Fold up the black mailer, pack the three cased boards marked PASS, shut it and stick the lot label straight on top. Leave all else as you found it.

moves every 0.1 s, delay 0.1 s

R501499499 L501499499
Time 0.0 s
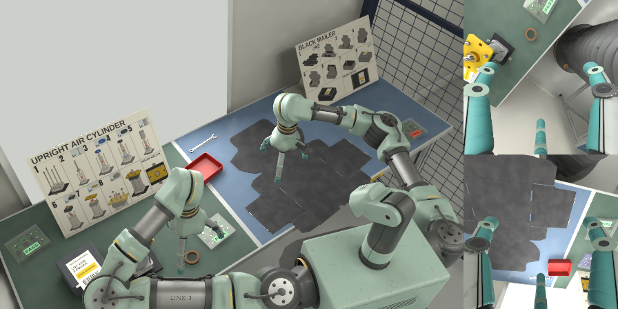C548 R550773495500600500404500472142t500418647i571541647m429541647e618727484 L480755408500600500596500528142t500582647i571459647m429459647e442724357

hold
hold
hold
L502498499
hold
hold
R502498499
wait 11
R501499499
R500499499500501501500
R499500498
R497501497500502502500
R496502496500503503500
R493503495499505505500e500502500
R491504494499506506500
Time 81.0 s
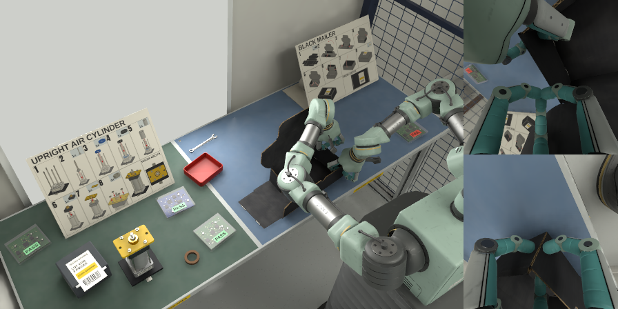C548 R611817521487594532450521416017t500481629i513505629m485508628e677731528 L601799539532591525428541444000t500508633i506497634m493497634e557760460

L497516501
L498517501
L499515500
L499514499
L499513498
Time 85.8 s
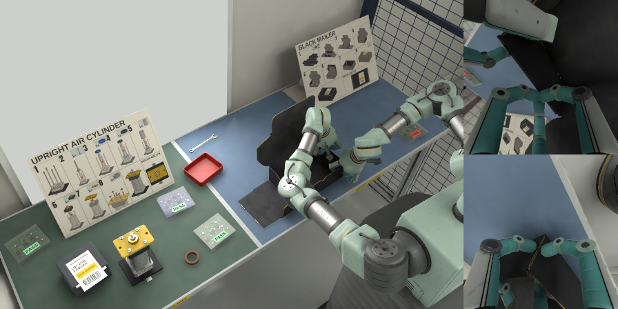C548 R612818521488594532450522416010t500484632i509504626m488506632e677732528 L599806539532591527428542445000t500505630i505494632m495494632e557765459

L502495500
Rt500506498i496497498m503499499 L502495499m525516474
Rt500505499 L503496498
Ri496497498 Lt500483485
hold
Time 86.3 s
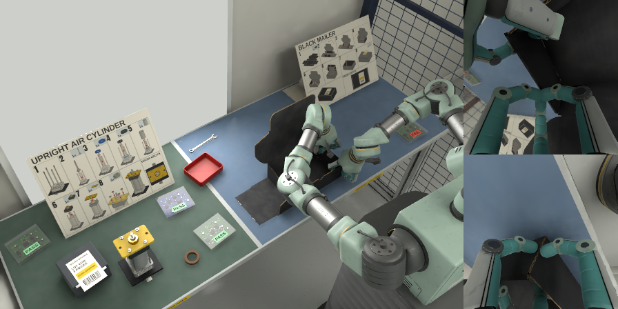C548 R611818521487594532450522416008t500486632i507504626m488506633e677732528 L600805540532591525428541444000t500506632i505497632m495497633e557763459

Rt500503499i498498499
Rt500502499i499499501m502499499
hold
Ri499499500m503499499
Ri498498499m504499498 L499499498
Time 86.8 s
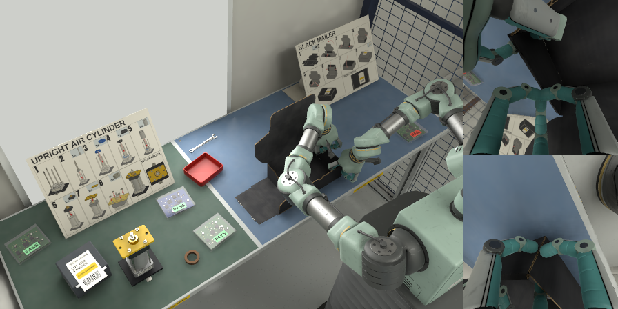C548 R611818521488594532450522416008t500486633i507504627m487506633e676732527 L600805540532591526428541444000t500506632i505497632m495497633e557763459

Rt500503498i497498497m505498497 Lt500486488i479512479m521512479
Ri497497497 Lt500490492i484510485m516510485
Rt500502499i498498499m504499498 L499499499t500494494i489507490m511507490
Rt500501499i500499500m503499498 Lt500498497i495504495m506504495
Lt500501499i499502498m502502498
Rt500502499i499499499m504499498 Lm502502498
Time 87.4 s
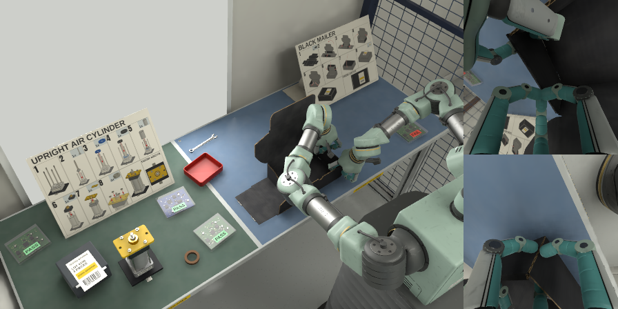C548 R611818521488594532450522416008t500486633i507504626m487506633e676732527 L599805540532591526428541444000t500509632i506498633m494498633e557763459

Rt500502499i499500500m503499498
Rt500504497i495497496m507497496 L500499498
Rt500508495i491494492m512494492
Rt500509495i490494491m513494491
Rt500510495i489493490m514493491
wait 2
Rt500511494i487491487m516492489
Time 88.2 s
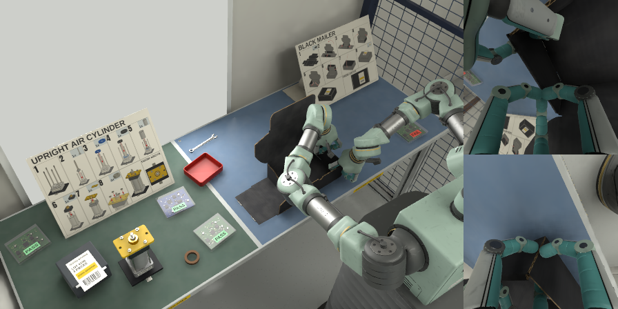C548 R612818521488594532450522416006t500487633i506503626m488506634e676732527 L599805540532591526428541444000t500510632i507498633m493498633e557763459

Rt500510494i488492488m515493490
hold
Rt500512492i485490484m518491486 L500501499
Rt500514491i484490482m520490485 L500505498
L500509498
Ri484490481 L499512498t500498500
Rt500512492i485490483m518491486 L499513498t500491495i488507490m511507490
Rt500510494i487491485m516492489 L499513498t500485490i480512481m520512481
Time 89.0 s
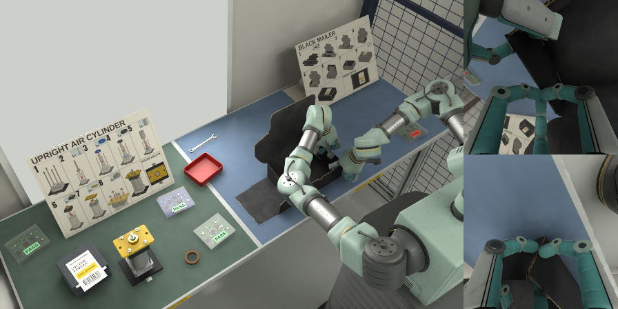C548 R612818521487594532450522416006t500487634i506502625m487506634e676732527 L599806540532591526428542445000t500507630i506496631m494496631e557764459

Rt500509495i489493488m514494491 Lt500483487i476514475m524515475
Rt500510494i488493487m515493490
Li476515476
Rt500511493i487492486m518492487 Lt500484488
Rt500513492i485491484m520491485 Lm524515476
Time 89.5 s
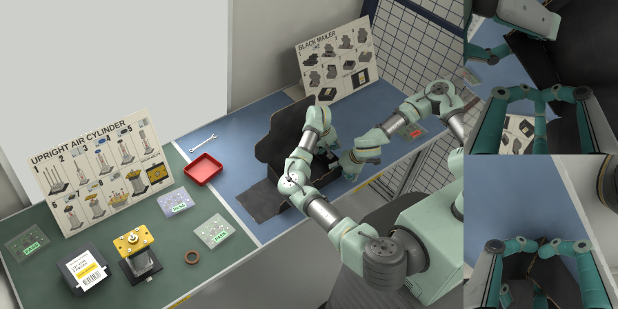C548 R612818521488594532450522416006t500487634i506501624m487505634e676732527 L599806540532591526428542445000t500506630i505496631m494496631e557764459

Rt500510494i487492486m517492488
Rt500508496i489494490m514494491 Lt500483488i475515476m525515476
Rt500506496i491495492m512495492
Ri493497495m510496494
Rt500505496i494497496m509497494 Lt500484487m525516475
Ri495498497 Li475516475
Ri495498498m508497495
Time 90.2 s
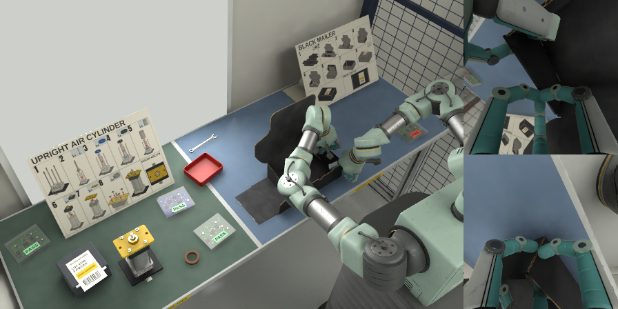C548 R612818521488594532450522416006t500487634i506501624m487505634e677732527 L599806540532591526428542445000t500506631i505496632m495495632e557764459

Rt500505497i496499499
hold
L500513498
Ri497499499m507498495 L500517498
Rt500504497 L500520498
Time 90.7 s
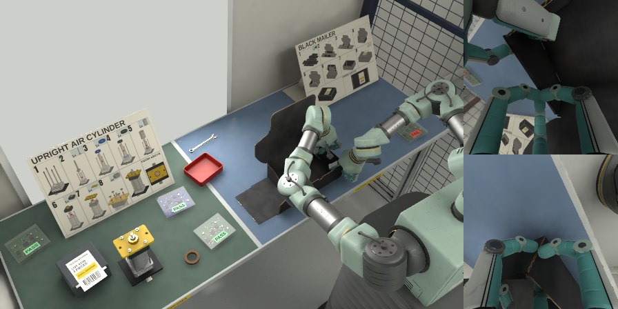C548 R612818521488594532450522416006t500487634i506502625m487505634e677732527 L599806540532591527428542445000t500506631i505496632m495495632e557764459

L499522498
L499523498
hold
hold
hold
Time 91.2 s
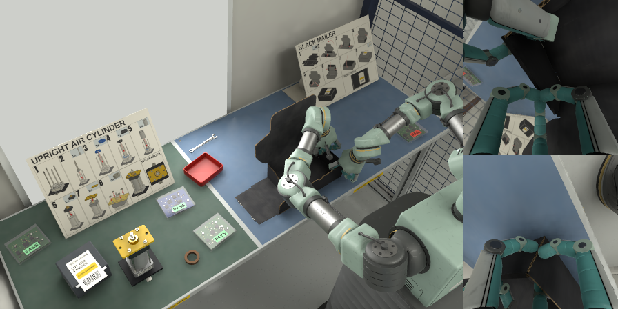C548 R612818521488594532450522416006t500486634i506501625m487505634e676732528 L599806539532591527428542445000t500505631i505495631m495495632e557765459

L501506499
Rt500503498i498500500m506498497 L502491500498500500500
Rt500501499i499500500m502499499 L498478501498503500500
Rt500499500i501500500m499500500 L491467500499505501500e498478506
Rt500498500i502501500m498501500 L475463490500505504500t500483485i475514474m525514474
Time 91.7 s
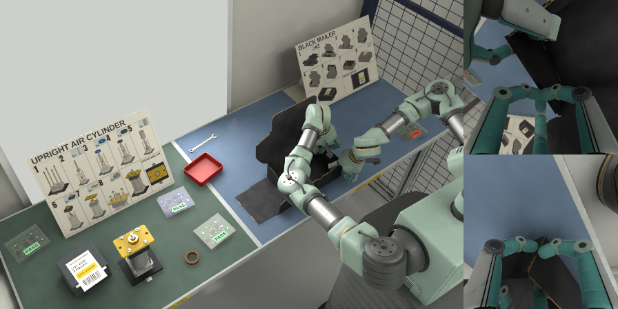C548 R611818521487594532450521416007t500486634i506502624m487505634e676732527 L598803540533591524427541446000t500506632i505498633m495497633e557761460

Rt500496500i503502501m497502500 L460470475499502508500i476514474m524514474
Rt500495500i504502501m496503500 L449481458495501511500t500492494i485508488m515508488
Rt500489500i512508505m490508499 L445490446492500512500t500516510i510494508m490494508
Ri512508506m492506499 L446495438489501512500t500529514i529483513m470483513
R500497499t500499499i506505506m499502499 L450497433489503512500t500531513i532481512m468481512
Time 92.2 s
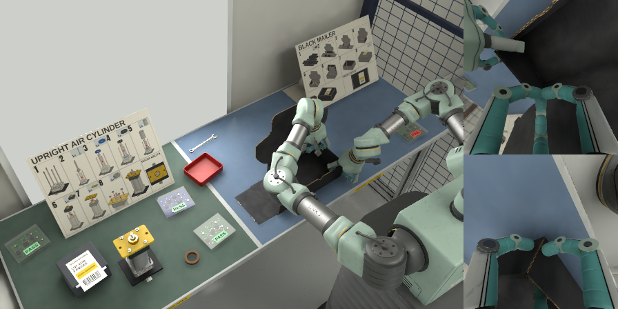C548 R611818521488594532450522416031t500474634i518509629m477512633e676732527 L578795524520597517421526445032t500526644i520489643m480489643e541754452

R501485498t500495499i509506504m496503499 L461497427491510513500t500524506i525485507
R502471498t500490503i512508507m491506504 L472497421494519513500
R501460498t500489504i512507506 L482497416496527514500
R499457499499502500500t500499501i502501500m500500499 L488497413497531514500
R494461501493509499500t500499500i504503503m497502503 L491498412498532514500
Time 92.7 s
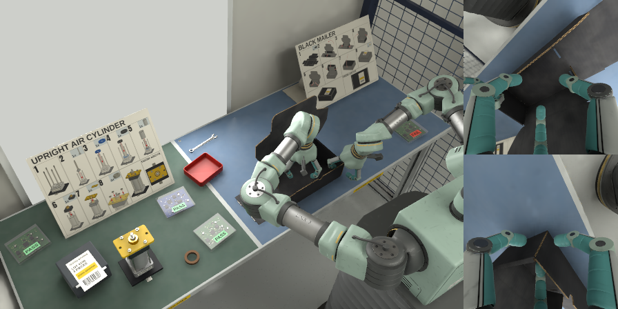C548 R612809521488594532450522416051t500466636i529516636m471517636e678726527 L568795497506599508407509464070t500543647i538478647m462479647e524748435

R488466505486519498500t500495506i510506510m490506510 L492498417498530513500t500501500
R481471511479527497500t500489511m490506511 L495499438498523509500
R475476515476531496500m493504507 L495500461
R471483520477528497500 L487507467
R469494523481523498500 L477517462
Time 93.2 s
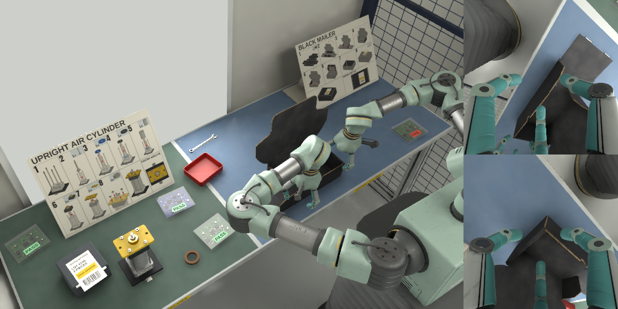C548 R605798524498599511426506433072t500457646i539522646m461522646e674723526 L565795474497600507400497491071t500544647i538478647m462478647e516744423

R472514523488515499500 L472533458501501501500
R476535520t500498500 L473546462505500504500
R484552513 L478556479512500509500
R491559507 L482558497517500512500
R495551501 L483544514515500511500
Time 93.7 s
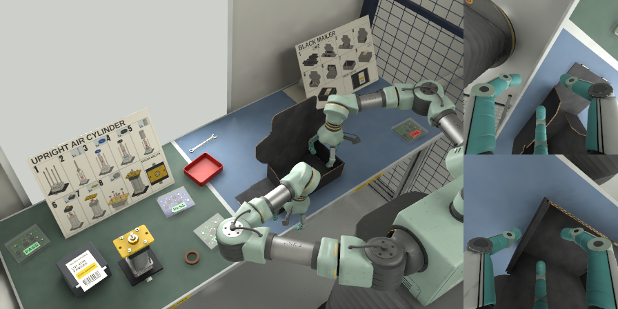C548 R596810531501600500418500442074t500455647i539522646m461523647e664734525 L555812463490598515401491491071t500544647i538478647m462478647e511754405

R497539498 L481526524511500508500
R498528497 L482509529505500504500
R499522498 L485502529501500501500
R500515498 L491498529496500497500
L496497529493500495500
